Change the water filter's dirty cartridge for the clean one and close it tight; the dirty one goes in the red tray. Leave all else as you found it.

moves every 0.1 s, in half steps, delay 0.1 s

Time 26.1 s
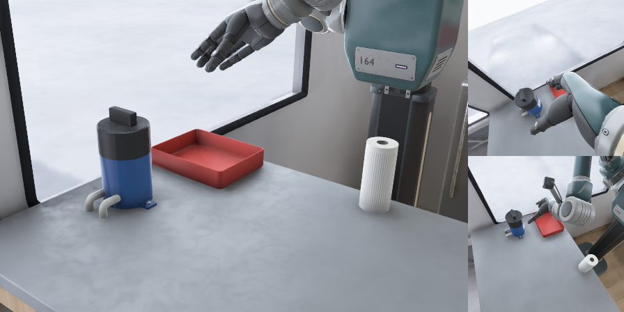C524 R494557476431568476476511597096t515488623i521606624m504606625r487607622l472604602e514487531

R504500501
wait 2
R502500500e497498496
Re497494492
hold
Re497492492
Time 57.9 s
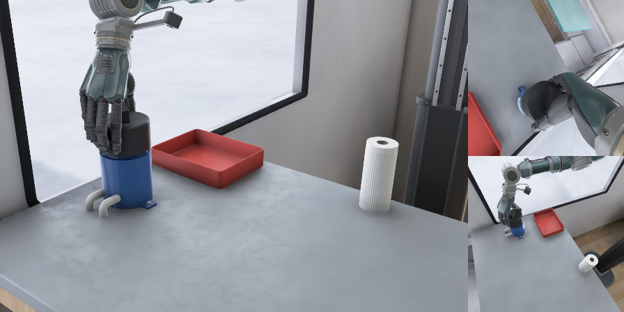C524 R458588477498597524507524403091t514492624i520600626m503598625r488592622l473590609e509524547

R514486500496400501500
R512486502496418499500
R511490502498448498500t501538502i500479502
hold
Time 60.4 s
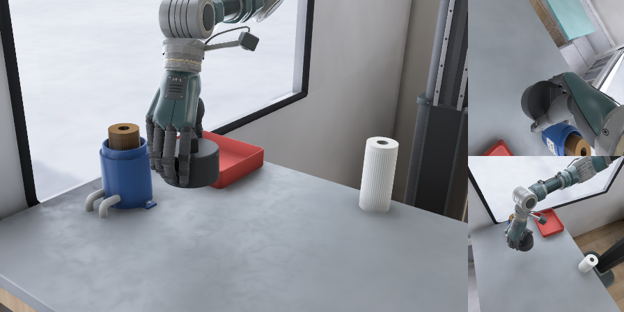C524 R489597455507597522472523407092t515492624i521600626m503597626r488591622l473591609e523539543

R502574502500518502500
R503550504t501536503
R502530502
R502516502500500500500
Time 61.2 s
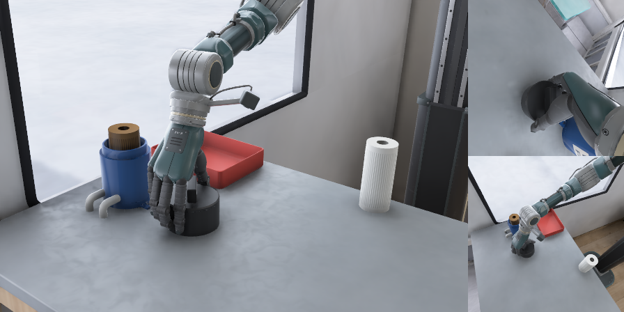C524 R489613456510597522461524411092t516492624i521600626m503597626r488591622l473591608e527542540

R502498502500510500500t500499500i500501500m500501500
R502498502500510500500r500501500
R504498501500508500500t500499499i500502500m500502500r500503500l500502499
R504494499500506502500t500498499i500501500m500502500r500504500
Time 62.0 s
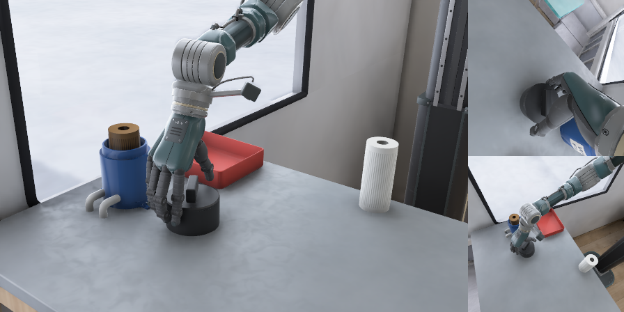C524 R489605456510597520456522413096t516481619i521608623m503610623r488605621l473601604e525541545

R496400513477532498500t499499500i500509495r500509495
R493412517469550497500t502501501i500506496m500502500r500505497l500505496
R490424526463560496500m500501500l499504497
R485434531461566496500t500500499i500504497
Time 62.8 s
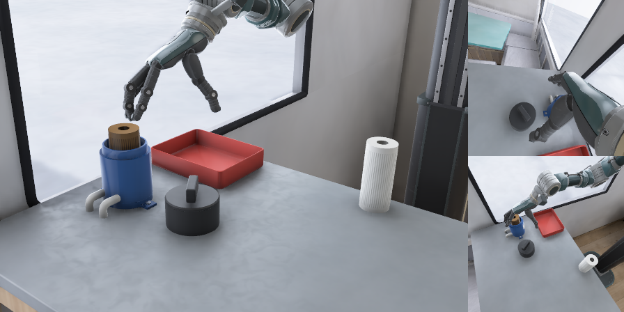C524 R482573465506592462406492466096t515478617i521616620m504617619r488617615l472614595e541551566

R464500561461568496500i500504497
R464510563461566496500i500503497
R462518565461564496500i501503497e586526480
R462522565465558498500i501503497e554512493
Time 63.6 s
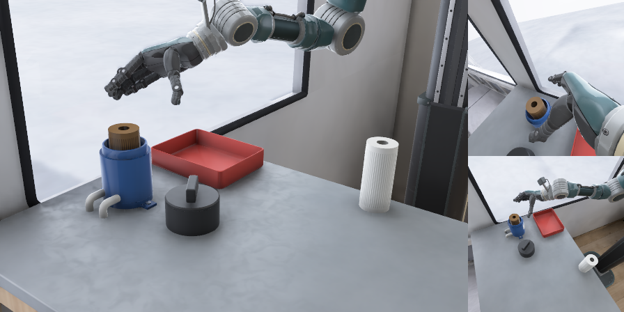C524 R464576488465565432411500546096t515477617i521615620m504617619r488617615l472614595e565559565

R504500499
hold
hold
hold
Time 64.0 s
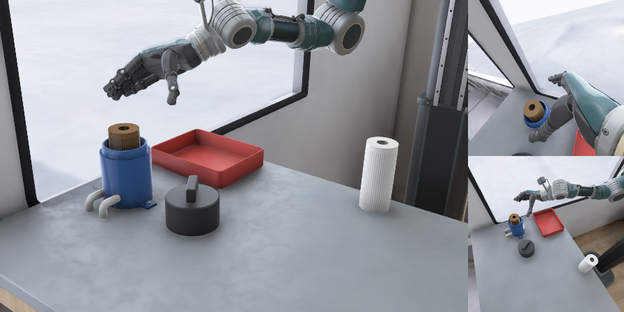C524 R464576488464565432412500547096t515477617i521616620m504617619r488617615l472614595e565559565

Ri500503497m500499500
Rt500502502i499500500m500483502r500492502l500499501
Rt500506504i497495502m500448491r500461502l501479510
Rt500510505i495492503m501434468r501429476l505444506
Rt500509504i496493503m502451455r502437457l507430477
Rr501468453l506451457
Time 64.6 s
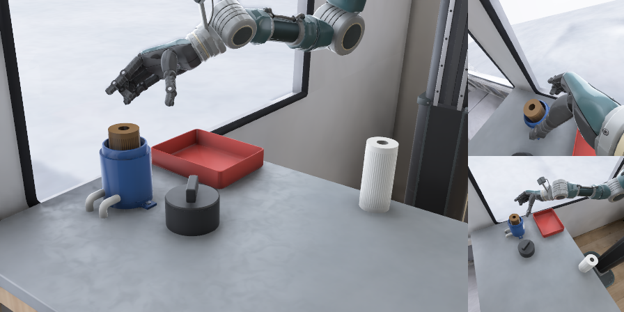C524 R464576488464565433412500547081t515484621i517607623m505554599r489556605l475571605e565559565

Rl502484463
Rl501499484
Rr501500497
Rr501500498l500500498
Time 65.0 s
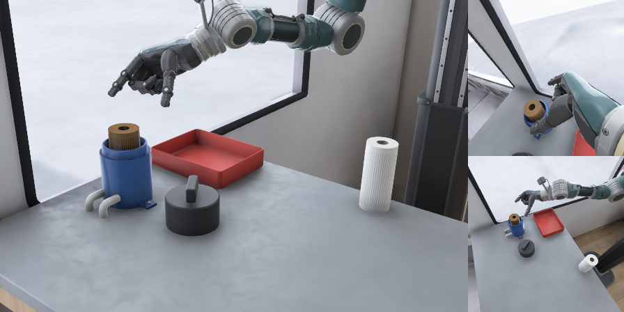C524 R464576488464565433412500547072t515488623i516606624m506544575r490540567l479539563e565559565

Rl500500498
hold
Rl500500498
hold
R502500498t500510502i500490502
R501506494
R498510490t500508501i500491501
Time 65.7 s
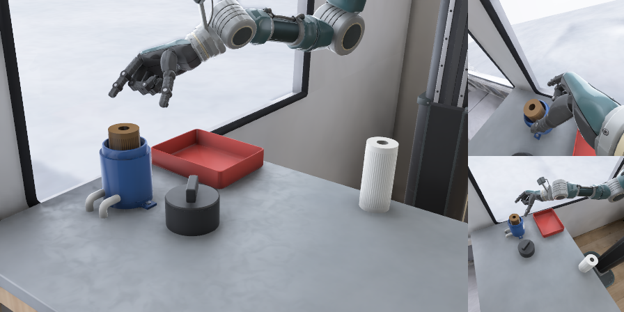C524 R464577488464565433412500547060t515495625i516598625m506544575r490540566l478539560e565559564

R498510488t500504500i500495500e488498498
R496512488t500503500i500496500e482496503
R496516487t499504500i499495500e482496501
R495518485t499504500i499495500e485498494
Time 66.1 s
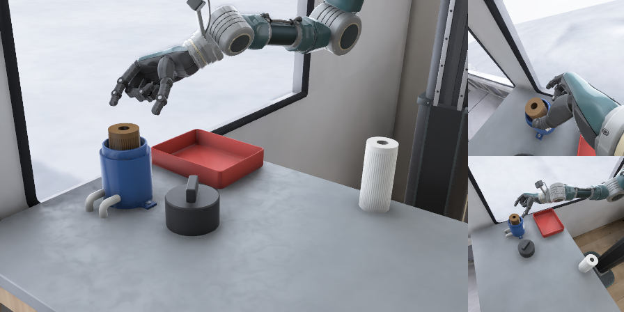C524 R462580485464565432412500547052t515500625i515591626m506544575r490540566l478539560e562558563

R495518485t500504500i500496500e490498488
R497518484t500504500i500496500
R498518486t500504500i500496500
R496516488t500504500i500496500
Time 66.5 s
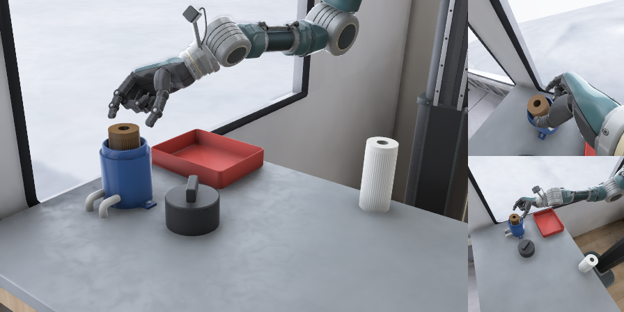C524 R461584481464565433412500547044t515505625i515585626m506544575r490540566l478539560e561558560

R498514490t500503500i500495500
R499514492t500503500i500495500
R499510494t500503500i500495500
R499508496t500503500i500495500
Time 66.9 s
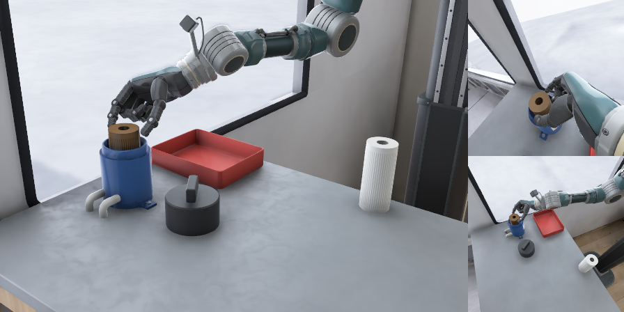C524 R460587480464565433412500547038t515509625i515580626m506544575r490540566l478539560e560558558

R501506496t500503500i500495500
R502504498t500504500i500495500
R502504498t500504500i500495500
R502504498t500501500i500498500
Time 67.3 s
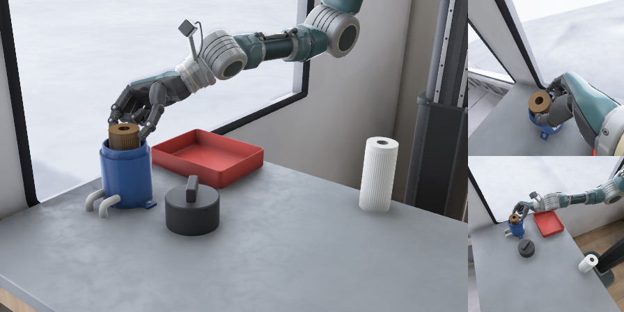C524 R459588479464564433412500547033t515512625i515576626m506544575r490540566l478539560e560558556

R502504498t501510499i501489498m500500498r500500499l501500499
R502504498t501520497i502480495m500500497r500500497l501500497
Rt501526495i503474493m500500497
Rm500500497r500500497l501500497
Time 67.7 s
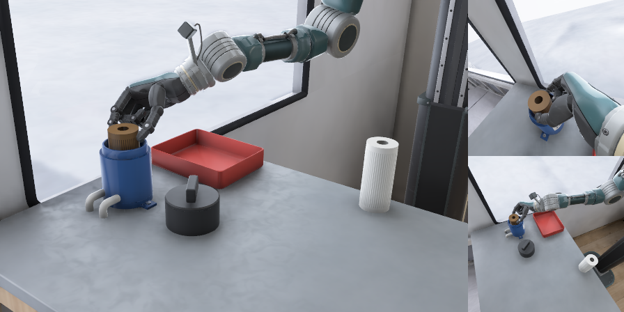C524 R459589479464564432412500547030t515514624i515574625m506544572r490540563l479539557e560558556

Rt501527495i503473493m500500497r500500497
Rm500500497l500500498
Rm500500497r500500497l500500498
hold
R504492499m500500497r500501497l500501498
R504476499
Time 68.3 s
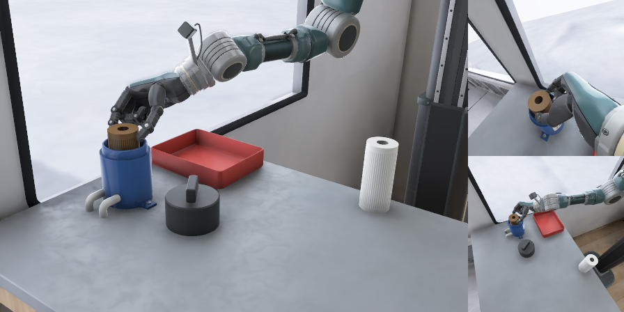C524 R459589479464565433412500547030t514514624i514573625m506544567r491540559l479540553e560558556

R502448500m500500497l500501498
R502420500r499501499e478494514
R502402502e470492513
R502394500m500501499r499501499l500501499e469492507
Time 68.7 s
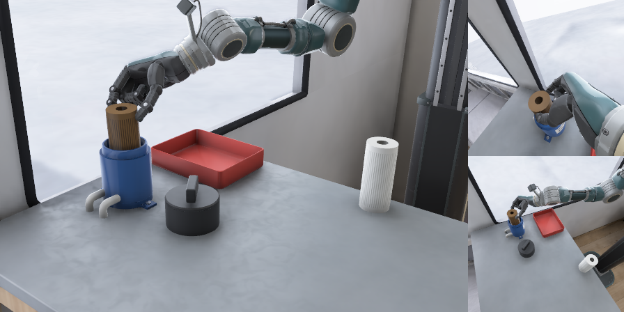C524 R459574478464565433412500547030t514514624i514573625m506544564r490541557l479541552e557558558

R510404509500498500500
R524428524
R545456549r500502499
R567480572500498502500e548500579
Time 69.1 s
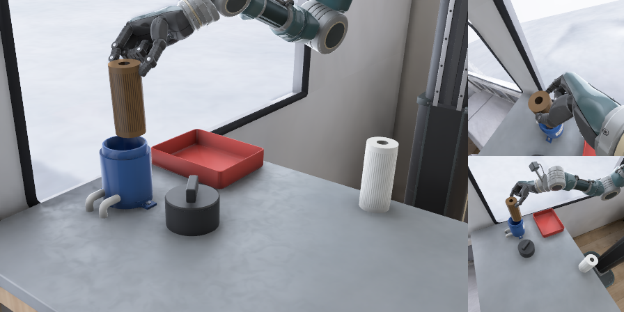C524 R464558484465565432411500546030t514514624i514573625m506545563r490542556l478541551e556557563

R582494588500496502500e567494600
R585500593498494500500e578484604
R584508591e588474603
R582520590500496500500e596464600
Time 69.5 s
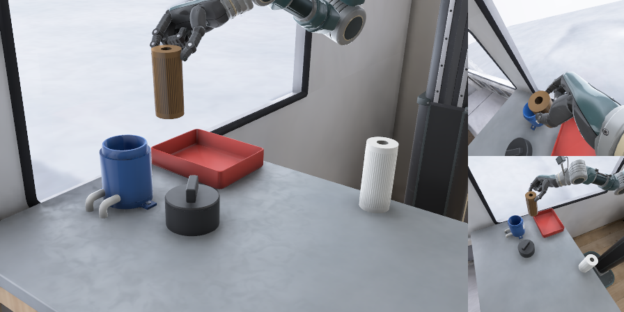C524 R481558503467564431410500544030t514514624i514573625m506545563r490543556l478541551e573554585

R574542579e597458585
R557570561500496502500e575452573
R537584538e549464549
R517580517500498500500e516480526
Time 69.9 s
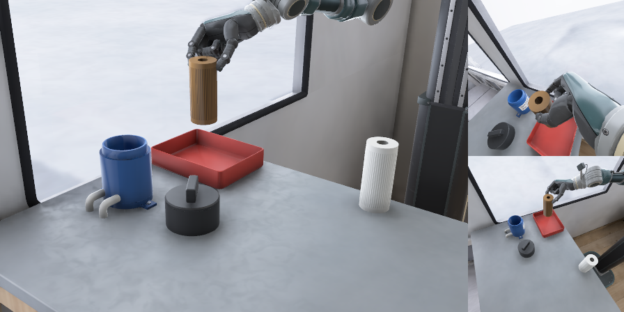C524 R494571517468564430409500541030t514514624i514573625m506545563r490543556l478541551e590545600

R507556503e496492513
R502524498e491496508
Re494498503
hold
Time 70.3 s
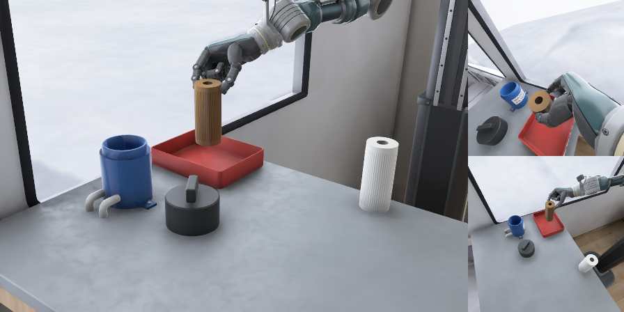C524 R494579518468564430409500541030t514514624i514573625m506545563r490543556l478541551e590544601

hold
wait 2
R499500496
hold
hold
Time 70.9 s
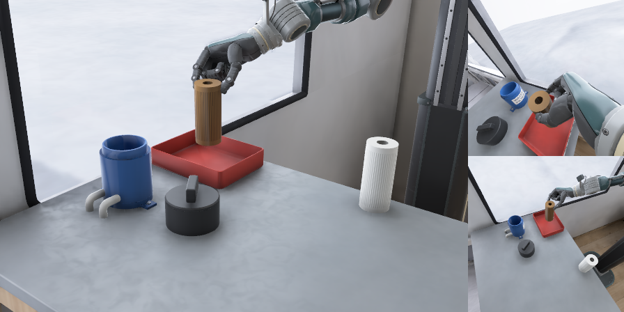C524 R494579517468564430409500541030t514514624i514573625m506545563r490543556l478541551e589544601

hold
R503522504
R503544508
R503550506e504504497
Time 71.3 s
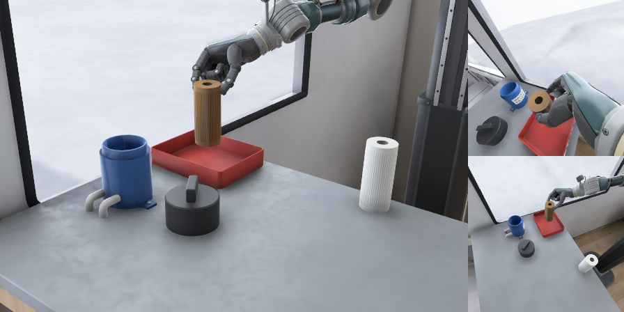C524 R494582518468564430409500541030t514514624i514573625m506545563r490543556l478541551e591545600

R502542502e488500504
R502532500
R502520500
hold
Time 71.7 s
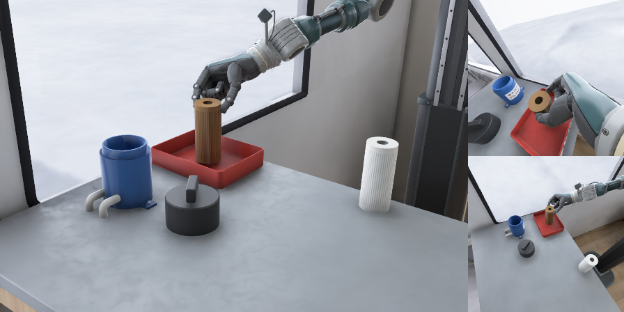C524 R494590518468564430409500541030t514514624i514573625m506545563r490543556l478541551e591546599

R502502500
hold
hold
R500500498502496500500t501521497i504480495
